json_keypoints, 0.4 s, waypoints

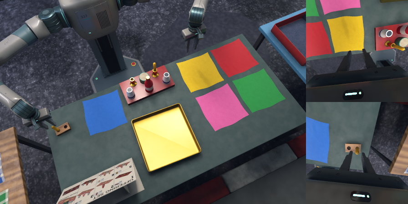R 552 -486 130, 1 0 -100, 0 -100 0, 36. L 484 458 227, 1 0 -100, 0 -100 0, 44. Base. Camera 1146 -39 1274, -38 13 -92, 41 91 -4
{"right": {"points": [551.0, -485.8, 250.4, 551.9, -457.7, 130.5, 551.6, -513.4, 130.3]}, "left": {"points": [483.3, 458.2, 347.4, 484.4, 426.3, 227.4, 484.4, 490.1, 227.4]}, "base": [0.0, 0.0, 0.000]}

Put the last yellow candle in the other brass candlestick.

{"right": {"points": [553.7, -485.7, 201.2, 554.5, -457.7, 81.2, 554.3, -513.4, 81.2]}, "left": {"points": [483.6, 457.9, 347.5, 484.6, 426.1, 227.5, 484.6, 489.9, 227.5]}}
